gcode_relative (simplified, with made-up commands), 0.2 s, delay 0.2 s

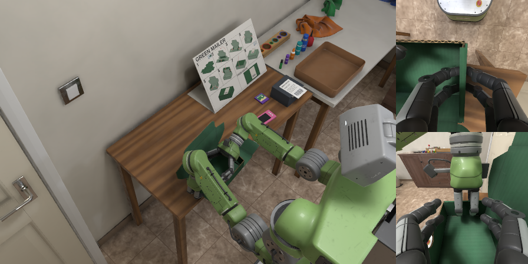R 499 35 883, -7 93 -37, 100 7 -1, 76, tips 18 -46 146, 18 46 147, -18 45 146, -18 -46 146. L 506 96 814, 1 -13 -99, -7 99 -13, 3, tips 19 12 144, 18 -8 142, -18 -8 141, -18 12 145. Base. Camera -10 659 2182, 42 -45 -79, -72 -69 0

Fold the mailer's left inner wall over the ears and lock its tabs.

T1 G91 G1 X-0.5 Y17.2 Z-1.7 A0.0 B0.0 C0.0 S76.0
T2 G91 G1 X0.0 Y0.0 Z0.0 A0.0 B0.0 C0.0 S0.0
